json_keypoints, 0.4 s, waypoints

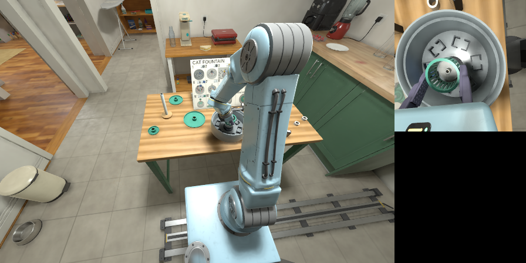R 461 -71 947, 1 -50 -86, -100 -1 0, 57. Base. Camera 14 175 1490, 60 -7 -80, -12 -99 0
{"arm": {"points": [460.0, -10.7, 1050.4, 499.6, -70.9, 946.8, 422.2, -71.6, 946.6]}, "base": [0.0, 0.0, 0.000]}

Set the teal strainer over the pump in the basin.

{"arm": {"points": [461.0, -12.0, 1045.5, 496.3, -72.2, 942.0, 427.4, -72.8, 941.8]}}
